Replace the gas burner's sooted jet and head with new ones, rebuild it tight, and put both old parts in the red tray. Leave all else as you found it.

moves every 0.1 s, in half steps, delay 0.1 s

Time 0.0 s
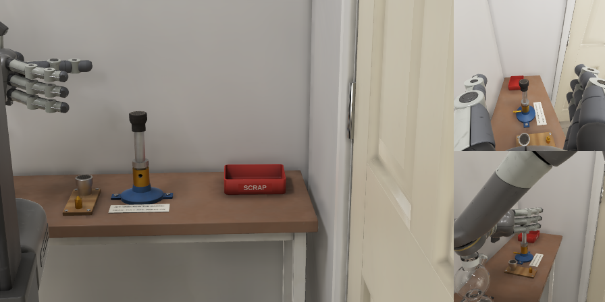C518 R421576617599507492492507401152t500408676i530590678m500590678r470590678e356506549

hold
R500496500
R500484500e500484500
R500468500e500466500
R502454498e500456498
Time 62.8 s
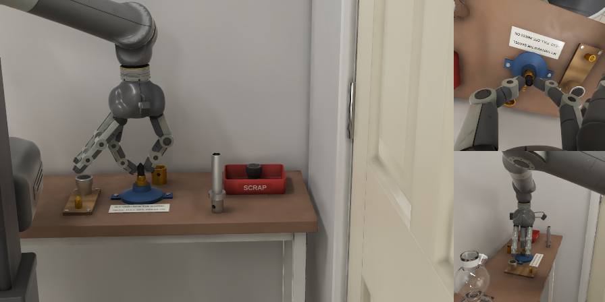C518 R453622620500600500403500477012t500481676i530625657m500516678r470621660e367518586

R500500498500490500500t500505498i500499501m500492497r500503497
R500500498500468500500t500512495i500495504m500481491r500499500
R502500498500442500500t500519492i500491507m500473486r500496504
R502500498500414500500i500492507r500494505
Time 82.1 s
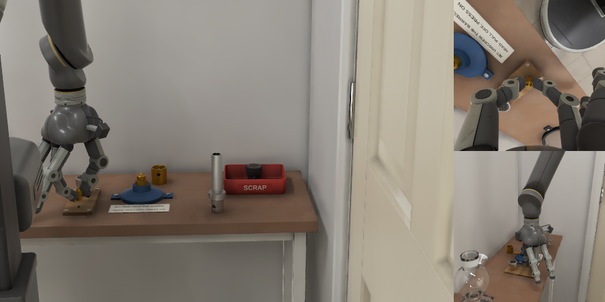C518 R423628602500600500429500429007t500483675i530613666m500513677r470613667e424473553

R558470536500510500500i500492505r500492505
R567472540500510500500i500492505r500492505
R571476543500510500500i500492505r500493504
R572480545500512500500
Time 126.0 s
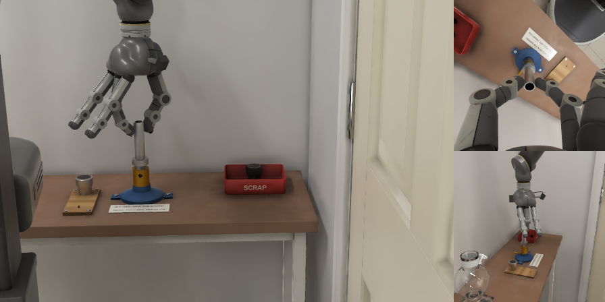C518 R453601620498600498418497442017t500479676i530619662m500519678r470624657e421471551

R500498500500564500500i500495504m500466482r500491507
R500498500500592500500i500496503r500492506
R500498500500604500500i500497502r500492506e470500508
R500498500500606500500r500492505
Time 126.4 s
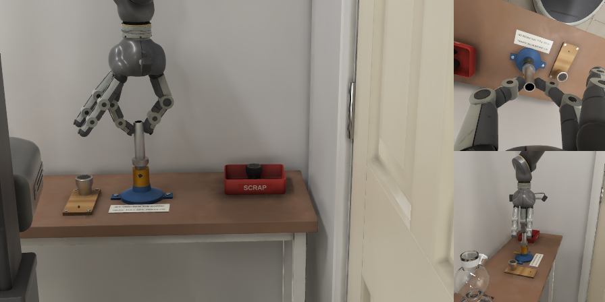C518 R453601620497600499401497486014t500480675i530611668m500518677r470614665e419471552

R500498500500606498500i500498501r500492505
R500498500500608498500i500497502
R500498500500608500500i500496502r500494503
R500498500500606500500i500496502r500494503
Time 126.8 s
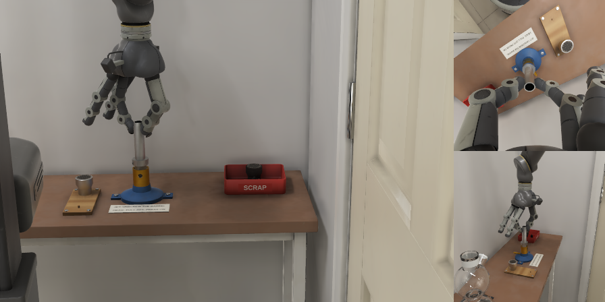C518 R453601620498600501422498563014t500480675i530608670m500518677r470606671e413471554

R500498500500606500500
R498498500500606500500i500496502r500494503e461506512
R498498500500606500500i500495502
R498498500500606500500
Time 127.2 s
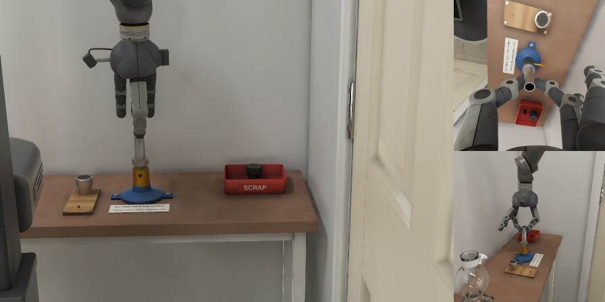C518 R453601620499600503493497600014t500480675i530603672m500518677r470600674e406472556

R500498500500608500500i500495502r500497501
R500498500498610500500i500495502
R498498500498610500500
R498498500500612500500e448524526
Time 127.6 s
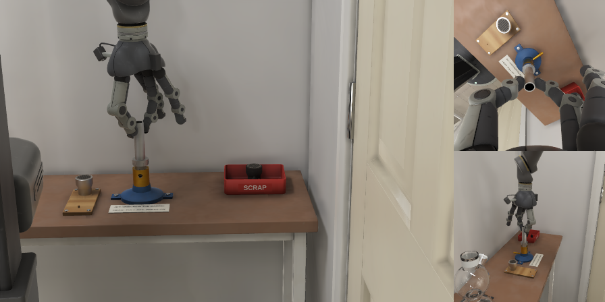C518 R453601620501600502569498572014t500480675i530597675m500518677r470595676e397475560

R500498500500612500500
R500498500500612500500
R500498500500612500500
R500498500500612500500
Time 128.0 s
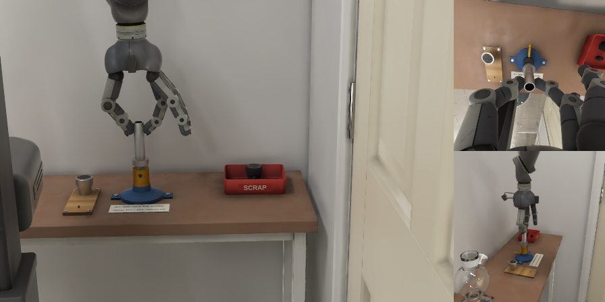C518 R453601620502600500600498494014t500480675i530595676m500518677r470595676e386481566

R500498500498612500500e448552532
R500498500498612500500
R500498500500612500500
R500498500500612500500
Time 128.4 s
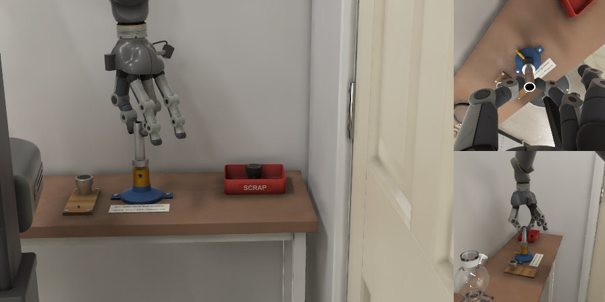C518 R453601620502600498560497420014t500480675i530595676m500518677r470595676e375492573

R500498500500612500500
R500498500500610500500
R500498500500610500500
R500498500500612500500
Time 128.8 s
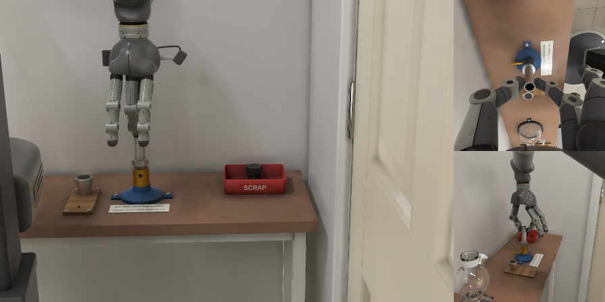C518 R453601620500600497478497402014t500480675i530595676m500518677r470595676e368505580

R500498500500606500500t500515494m500475489
R500498500500584500500t500505499m500492498
R500498500500556500500t500499500m500501500
R500498500500526500500t500498500m500502500
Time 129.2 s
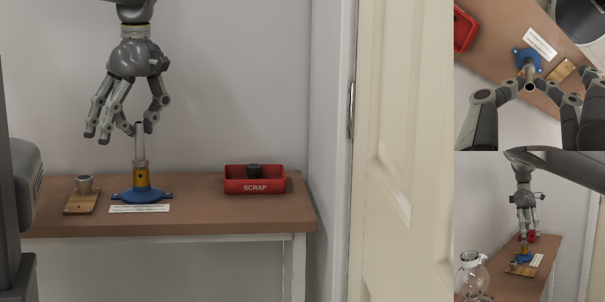C518 R453601620498600498416497445015t500480675i530595676m500518678r470595676e364518585

R500500500500506500500t500497499m500503499
R500500500500500500500t500496499i500502499m500504499r500502499
Rt500494500i500515492m500505500r500515492
Rt500496501i500520489r500520489
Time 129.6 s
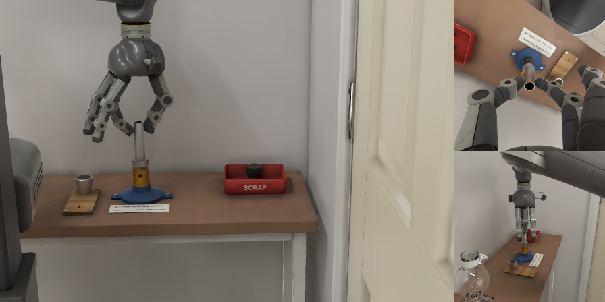C518 R453601620498600499410498456021t500477675i530595676m500521677r470595676e363520585

R500500498500494500500i500520488r500520488
R500500498500476500500i500516489r500516489
R500500500500452500500i500511491r500511491e506478493
R500500500500422500500i500507494r500507494
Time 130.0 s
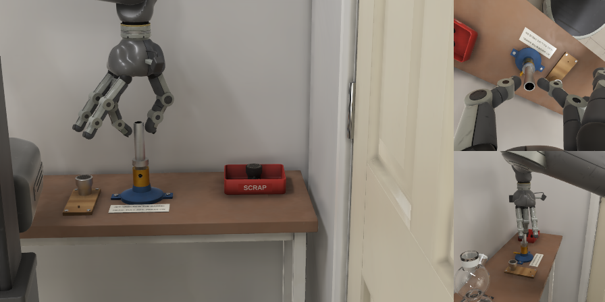C518 R453601620498600498414497448029t500473676i530617663m500525678r470617664e363518585

R500500500500398500500
R500498500500388500500i500505496r500502498
R498498500500388500500
R498500500500388500500i500504497r500501499
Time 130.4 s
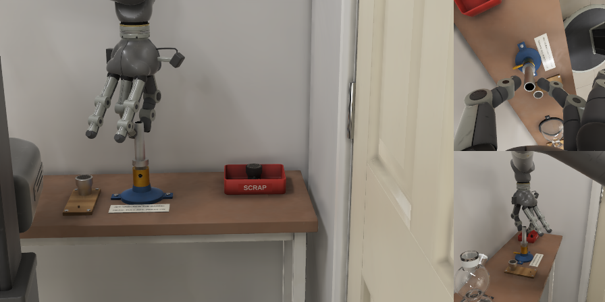C518 R453601620499600497469497405029t500473676i530621660m500525678r470624658e367507580

R500500500500390500500i500501499
R500498500500390500500
R500498498500388500500
R498498498500388500500e537450469
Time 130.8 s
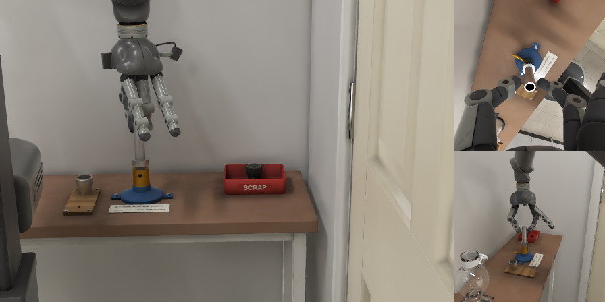C518 R453601620501600498552497415029t500473676i530624658m500525678r470624657e375493574

R500500498500390500500i500502498
R500500500502390500500
R500498500502388500500
R500498498500388500500
